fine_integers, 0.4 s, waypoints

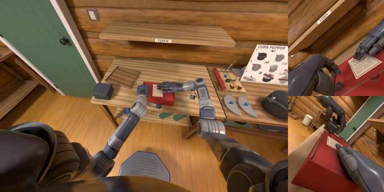R 601 -113 29, 6 35 -93, 13 92 36, 28, tips 56 104 74, 26 141 99, 0 151 104, -20 141 100, -40 123 85. L 547 54 96, 55 0 -83, -83 0 -55, 18, tips 15 -31 125, 24 -64 126, 7 -64 125, -10 -40 66, -21 -39 60. Base. Head 8 53. Camera 107 10 636, 59 8 -80, 14 -99 0
60098,-11270,2915,2233,30427,5614,2761,5574,10372,7427,2597,14144,9935,38,15121,10419,-2008,14145,10018,-3959,12344,8468,54739,5376,9565,-18866,18850,-5689,1829,1466,-3055,12460,2398,-6403,12560,662,-6365,12495,-1020,-3995,6591,-2109,-3916,5978,0,0,0,1391,9264

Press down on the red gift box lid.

55511,-11330,2568,2041,30656,5179,2455,5579,10374,7417,2673,14300,9719,332,14431,11115,-1652,13954,10396,-3956,12337,8477,54755,5318,9038,-18859,18835,-5688,1947,1463,-2963,12483,2394,-6428,12558,658,-6310,12515,-1027,-3989,6581,-2071,-3921,5997,-11,0,1,1369,9260
